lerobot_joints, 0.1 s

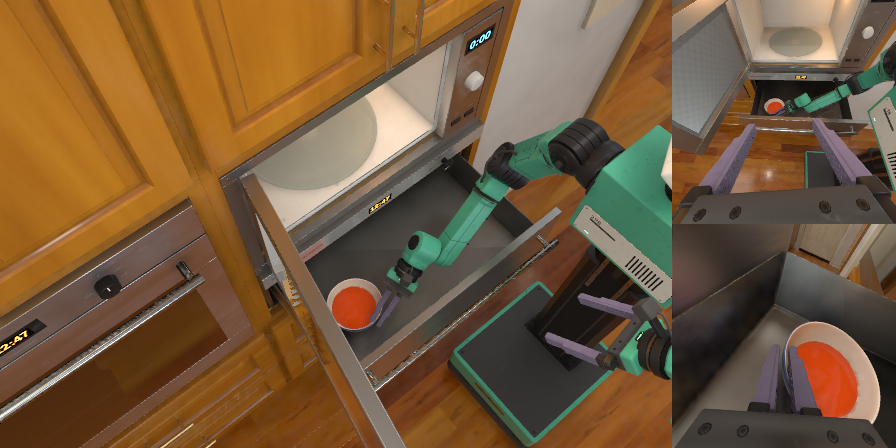R joints -8 32 -23 68 -15 6 -146, 489 -302 838, 80 19 -57, 33 -93 17, 11. L joints 80 47 -39 101 -66 90 -21, 378 33 1403, 9 -75 -66, -99 -14 2, 80. Torso joints 929. Camera 849 76 2362, -26 -39 -88, -79 61 -4
{"right_j1.pos": -8.4, "right_j2.pos": 32.1, "right_j3.pos": -22.6, "right_j4.pos": 68.2, "right_j5.pos": -15.3, "right_j6.pos": 5.8, "right_j7.pos": -146.4, "right_grip.pos": 14, "left_j1.pos": 79.6, "left_j2.pos": 46.6, "left_j3.pos": -38.7, "left_j4.pos": 101.1, "left_j5.pos": -66.0, "left_j6.pos": 89.8, "left_j7.pos": -20.8, "left_grip.pos": 100, "t1.pos": 928.8}

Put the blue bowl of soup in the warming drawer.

{"right_j1.pos": -7.3, "right_j2.pos": 30.0, "right_j3.pos": -22.3, "right_j4.pos": 65.4, "right_j5.pos": -13.1, "right_j6.pos": 6.4, "right_j7.pos": -150.7, "right_grip.pos": 0, "left_j1.pos": 79.7, "left_j2.pos": 46.5, "left_j3.pos": -38.7, "left_j4.pos": 101.0, "left_j5.pos": -66.0, "left_j6.pos": 89.8, "left_j7.pos": -20.8, "left_grip.pos": 100, "t1.pos": 928.6}
